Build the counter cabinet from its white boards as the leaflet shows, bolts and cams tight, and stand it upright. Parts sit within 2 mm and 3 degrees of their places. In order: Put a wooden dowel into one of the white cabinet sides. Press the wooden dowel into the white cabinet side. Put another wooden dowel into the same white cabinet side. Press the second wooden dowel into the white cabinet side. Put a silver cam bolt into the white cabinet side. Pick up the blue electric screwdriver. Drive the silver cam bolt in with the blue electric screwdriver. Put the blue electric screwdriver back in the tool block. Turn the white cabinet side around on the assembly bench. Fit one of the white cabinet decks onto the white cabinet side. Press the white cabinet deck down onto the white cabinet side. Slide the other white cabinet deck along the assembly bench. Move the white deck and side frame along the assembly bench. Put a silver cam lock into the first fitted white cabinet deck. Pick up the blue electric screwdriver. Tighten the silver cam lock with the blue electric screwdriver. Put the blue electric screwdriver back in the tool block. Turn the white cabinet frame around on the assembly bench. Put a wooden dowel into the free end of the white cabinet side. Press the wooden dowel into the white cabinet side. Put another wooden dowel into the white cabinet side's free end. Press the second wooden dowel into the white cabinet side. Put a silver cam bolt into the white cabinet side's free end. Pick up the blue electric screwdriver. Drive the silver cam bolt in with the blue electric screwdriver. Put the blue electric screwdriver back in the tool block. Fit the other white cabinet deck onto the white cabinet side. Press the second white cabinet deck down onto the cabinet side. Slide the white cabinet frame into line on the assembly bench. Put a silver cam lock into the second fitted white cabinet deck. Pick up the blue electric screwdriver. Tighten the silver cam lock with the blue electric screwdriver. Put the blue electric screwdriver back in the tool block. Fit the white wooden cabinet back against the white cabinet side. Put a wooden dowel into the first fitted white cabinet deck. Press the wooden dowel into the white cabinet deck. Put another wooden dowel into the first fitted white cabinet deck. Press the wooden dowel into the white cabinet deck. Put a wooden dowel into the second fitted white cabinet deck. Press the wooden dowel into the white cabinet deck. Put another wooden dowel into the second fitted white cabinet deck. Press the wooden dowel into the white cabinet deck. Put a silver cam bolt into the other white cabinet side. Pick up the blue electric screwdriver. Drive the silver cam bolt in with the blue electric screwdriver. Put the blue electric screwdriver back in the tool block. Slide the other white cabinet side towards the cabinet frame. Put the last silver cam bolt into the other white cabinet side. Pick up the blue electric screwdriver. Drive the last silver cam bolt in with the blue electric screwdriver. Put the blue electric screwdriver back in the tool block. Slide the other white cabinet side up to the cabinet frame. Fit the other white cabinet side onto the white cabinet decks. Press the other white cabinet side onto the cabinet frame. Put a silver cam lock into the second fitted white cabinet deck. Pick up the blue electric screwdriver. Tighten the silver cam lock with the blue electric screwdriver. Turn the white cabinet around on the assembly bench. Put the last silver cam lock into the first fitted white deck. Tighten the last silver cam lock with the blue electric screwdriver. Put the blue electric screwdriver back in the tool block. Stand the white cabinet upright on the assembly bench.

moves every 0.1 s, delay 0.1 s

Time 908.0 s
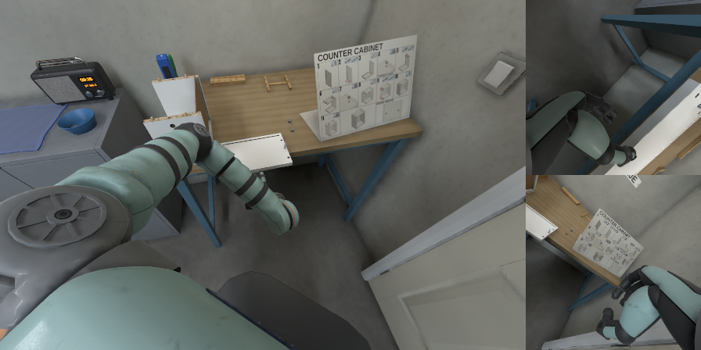C553 R600545302500600500507500600010t514524590i515555591m505537562e616502207 L495641362478487597503401487048t513491604i518430605m504431605e457578340 E529550

L494495519
L495495520
L494495521
L494496521
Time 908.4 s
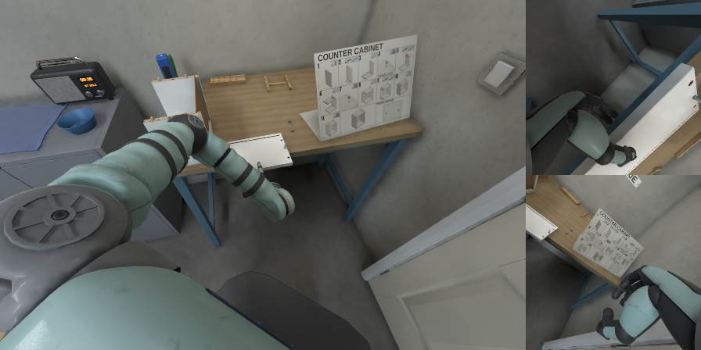C553 R600545302500600500507500600010t514524590i515555591m505537562e616502207 L493640371478487597503401487048t513491604i518430605m504431605e455573342 E529550

L495496519
L496496515e500491503
L497497511
L498497507
